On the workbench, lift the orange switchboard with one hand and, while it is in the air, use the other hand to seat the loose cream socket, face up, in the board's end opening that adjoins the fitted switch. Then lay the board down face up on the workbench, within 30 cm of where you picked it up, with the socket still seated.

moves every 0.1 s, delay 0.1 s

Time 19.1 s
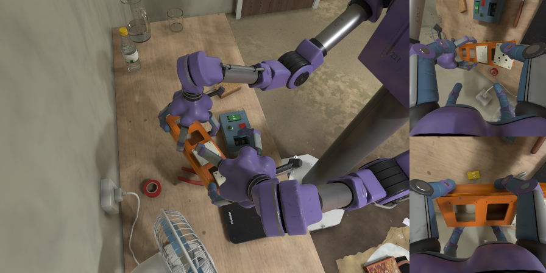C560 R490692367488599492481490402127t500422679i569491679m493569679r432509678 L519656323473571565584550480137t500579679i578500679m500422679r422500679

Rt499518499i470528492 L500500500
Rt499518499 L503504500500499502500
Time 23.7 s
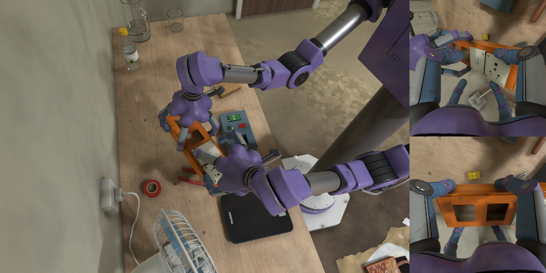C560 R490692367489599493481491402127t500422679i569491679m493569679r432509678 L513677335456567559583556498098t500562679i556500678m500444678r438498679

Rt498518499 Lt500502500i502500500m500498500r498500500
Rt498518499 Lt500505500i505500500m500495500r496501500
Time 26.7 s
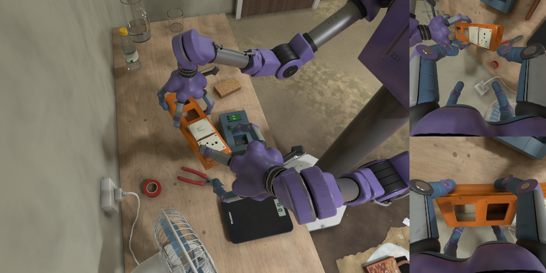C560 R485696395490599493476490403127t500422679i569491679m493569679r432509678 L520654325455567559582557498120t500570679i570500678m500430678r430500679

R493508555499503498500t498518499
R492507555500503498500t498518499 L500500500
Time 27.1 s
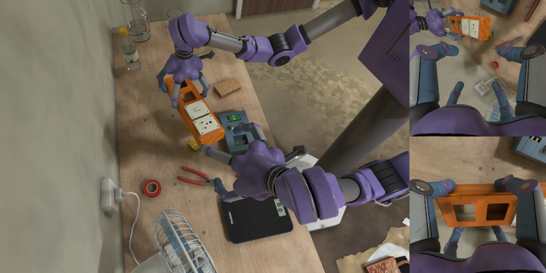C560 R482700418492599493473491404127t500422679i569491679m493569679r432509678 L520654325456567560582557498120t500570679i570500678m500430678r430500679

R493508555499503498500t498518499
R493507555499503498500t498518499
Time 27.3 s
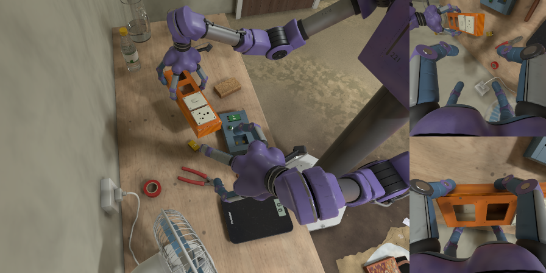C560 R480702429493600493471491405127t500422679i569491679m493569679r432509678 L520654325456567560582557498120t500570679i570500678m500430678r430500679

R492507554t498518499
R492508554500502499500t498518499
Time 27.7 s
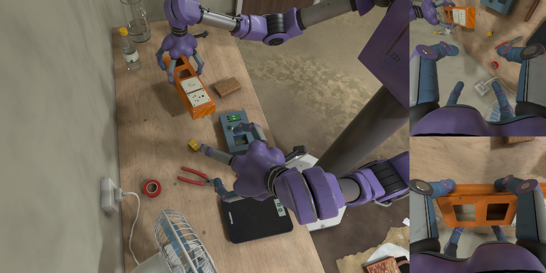C560 R477705452494600494468492406127t500422679i569491679m493569679r432509678 L520654325456567560582557498120t500570679i570500678m500430678r430500679

R493508554499503498500t498518499
R493511551t498518499
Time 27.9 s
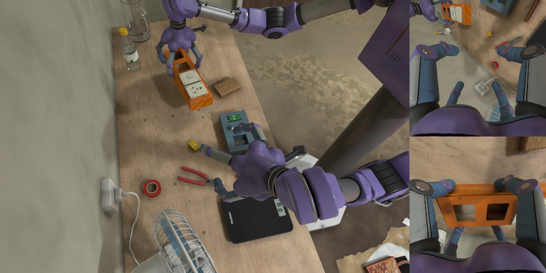C560 R475707464496600494466493406127t500422679i569491679m493569679r432509678 L520654325456567560582557498120t500570679i570500678m500430678r430500679

R495520539499502499500t498518499
R497529525t498519499
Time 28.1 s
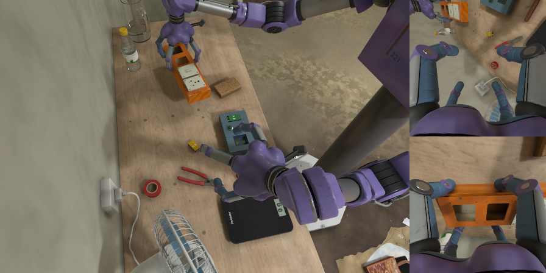C560 R474710474496600494465493407127t500422679i569491679m493569679r432509678 L520654325456567560582557498120t500570679i570500678m500430678r430500679

R498533510t498518499
R500530502t498518499
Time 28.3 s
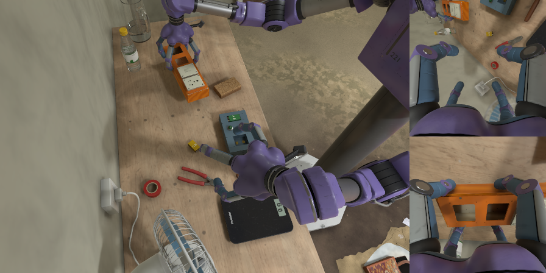C560 R473717479497600493464493407127t500422679i569491679m493569679r432509678 L520654325456567559583556498120t500570679i570500678m500430678r430500679

R500522498t498518499
R500513498t498518499
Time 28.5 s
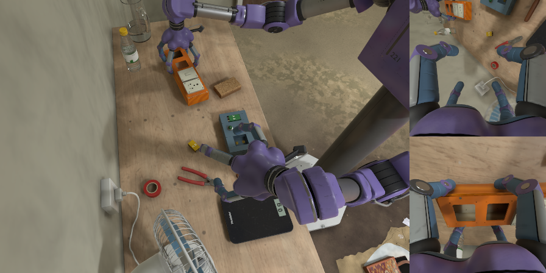C560 R473723479497600494464493407127t500422679i569491679m493569679r432509678 L520654325456567559583556498120t500570679i570500678m500430678r430500679

R500505499t498518499
Rt498518499
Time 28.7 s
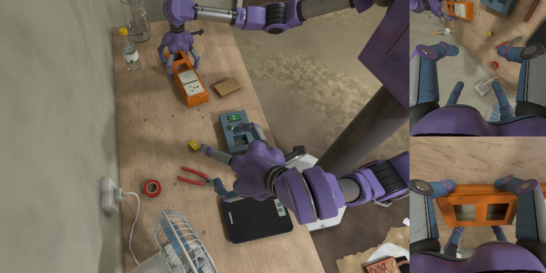C560 R473725479496600494464493407127t500422679i569491679m493569679r432509678 L520654325456567560583556498120t500570679i570500678m500430678r430500679

Rt498518499
Rt498518499
R501501500t498518499
R501502500500500501500t499509500i483510498m508484498r516491498
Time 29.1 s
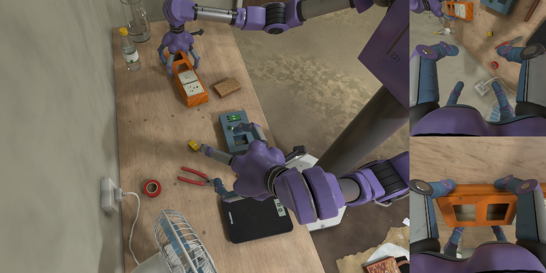C560 R473725478497600494464493407127t500422679i569491679m493569679r432509678 L520654325456567560583556498120t500570679i570500678m500430678r430500679

Rt500499500i500500501m500499500r501500500
Rt500498500i502500500m500502500r498500500
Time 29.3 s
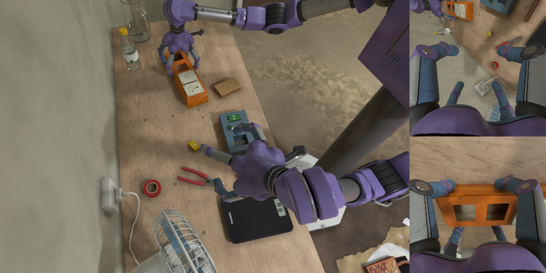C560 R473725478496600494464493407127t500422679i569491679m493569679r432509678 L520654325456567560583556498120t500570679i570500678m500430678r430500679

Rt500496500i505501500m502504500r497499500
Rt500490500i515504500m504515500r485496500
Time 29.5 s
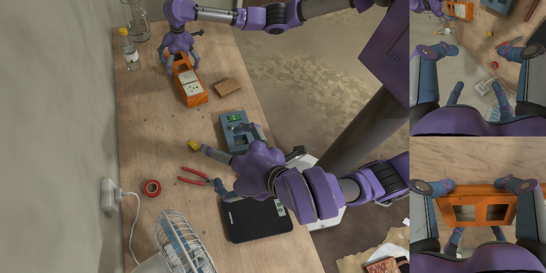C560 R473725478496600494463493407130t500421679i570490679m491570679r430510678 L520654325456567560583556498120t500570679i570500678m500430678r430500679

Rt500484500i522505500m505522500r477495500
Rt500489500i515507500m507518500r482492500
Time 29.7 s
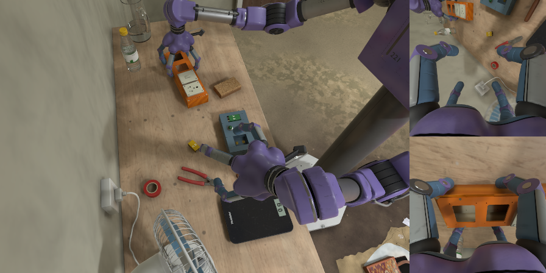C560 R473726479496600494463493407138t500417679i575492679m493575679r426509678 L520654325456567560583556498120t500570679i570500678m500430678r430500679

Rt500499500i506506500m505507500r493494500
Rt500505500m503499500
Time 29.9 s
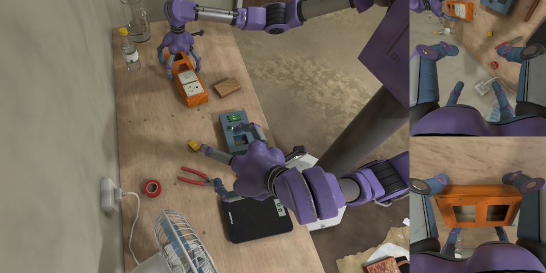C560 R473726479496600494464493407164t500406679i589496679m497590679r411505679 L520654325456567560583556498120t500570679i570500678m500430678r430500679

Ri499502500
R500495500t500495500i506501500m501505500r494499500
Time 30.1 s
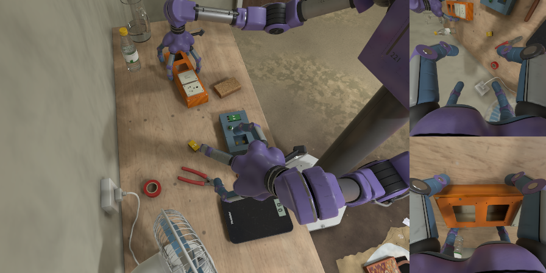C560 R473726478496600494464493407160t500410679i590499679m499590679r410501679 L520654325456567560583556498120t500570679i570500678m500430678r430500679

R500486500r494499500
R500475500
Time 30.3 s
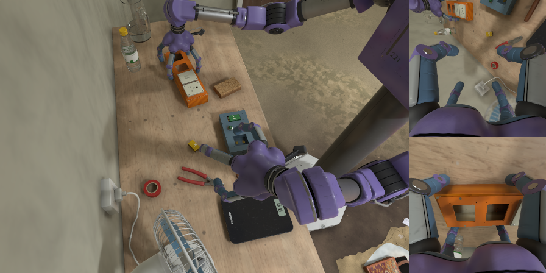C560 R473724479496600494464493407165t500407679i592500680m500592679r407501679 L520654325456567560583556498120t500570679i570500678m500430678r430500679

R502465500500500501500
R505463499501500505500
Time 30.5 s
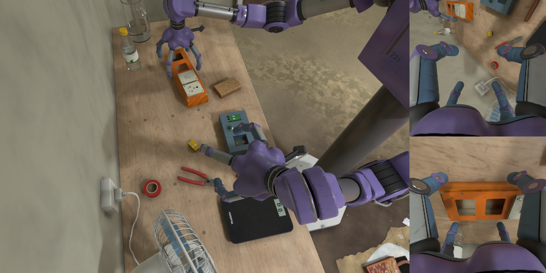C560 R473718479495600494464493407171t500405679i595500679m500595679r405500679 L520654325456567560583556498120t500570679i570500678m500430678r430500679

R512468499502500511500
R517474499502500515500
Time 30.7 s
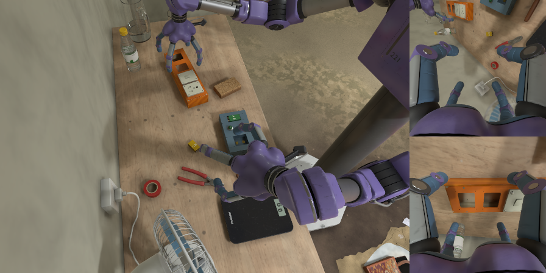C560 R474710478490599495464492407171t500404679i595500679m500595679r405500679 L520654325456567560583556498120t500570679i570500678m500430678r430500679

R519477498502500516500
R519478498501500516500
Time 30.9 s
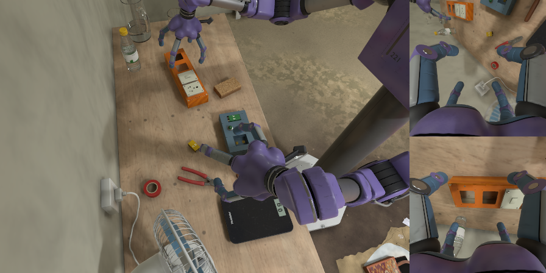C560 R478705478478597497465489407171t500404679i595500679m500595679r405500679 L520654325456567560583556498120t500570679i570500678m500430678r430500679

R519480497501499516500
R517483497501499514500
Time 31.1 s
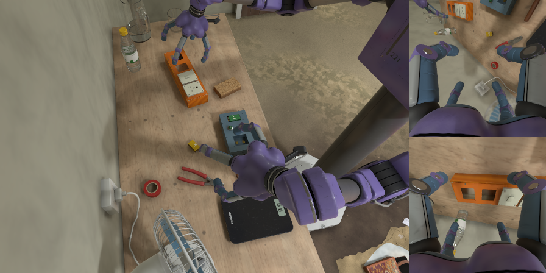C560 R481700478466594499466487407171t500404679i595500679m500595679r405500679 L520654325456567560583556498120t500570679i570500678m500430678r430500679

R513487497501499510500
R506493498500499506500
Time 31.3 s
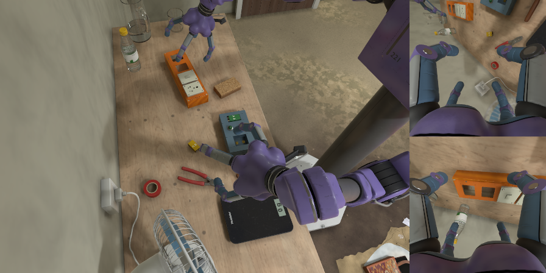C560 R484697477457590500468485407171t500404679i595500679m500595679r405500679 L520654325456567560582556498120t500570679i570500678m500430678r430500679

hold
hold
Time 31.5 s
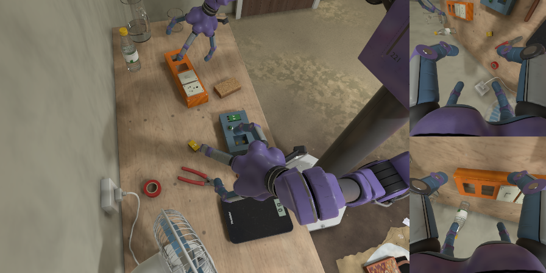C560 R485696477454589500469484406171t500404679i595500679m500595679r405500679 L520654325456567560582556498120t500570679i570500678m500430678r430500679

hold
hold
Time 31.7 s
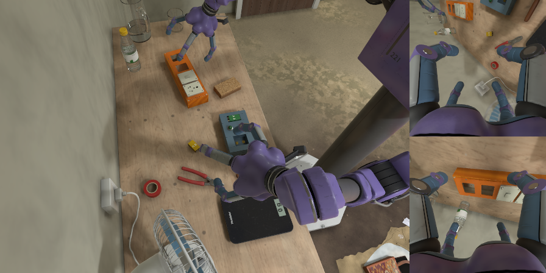C560 R485696477454589499469484406171t500404679i595500679m500595679r405500679 L520654325456567560583556498120t500570679i570500678m500430678r430500679

hold
hold
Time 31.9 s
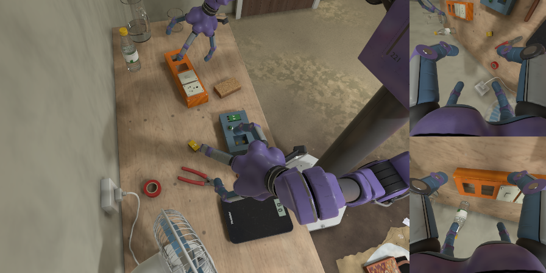C560 R485696477454589499469483406171t500404679i595500679m500595679r405500679 L520654325456567560583556498120t500570679i570500678m500430678r430500679

hold
hold
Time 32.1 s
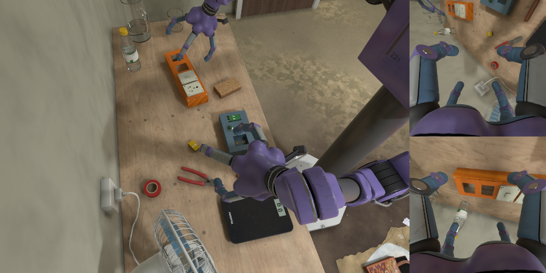C560 R485696477454589499469483406171t500404679i595500679m500595679r405500679 L520654325456567559583556498120t500570679i570500678m500430678r430500679

hold
hold
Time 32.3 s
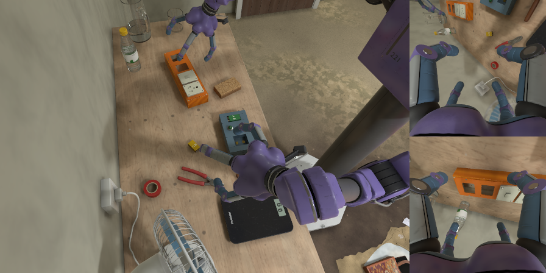C560 R485696477454589499469483406171t500404679i595500679m500595679r405500679 L520654325456567559583556498120t500570679i570500678m500430678r430500679

hold
hold
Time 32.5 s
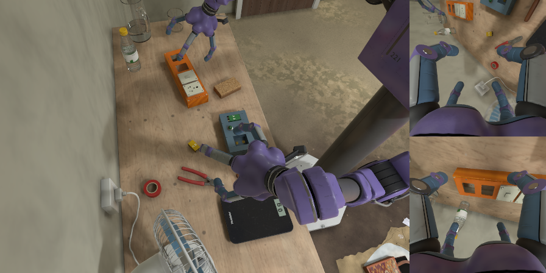C560 R485696477454589499469483406171t500404679i595500679m500595679r405500679 L520654325456567560583556498120t500570679i570500678m500430678r430500679

done
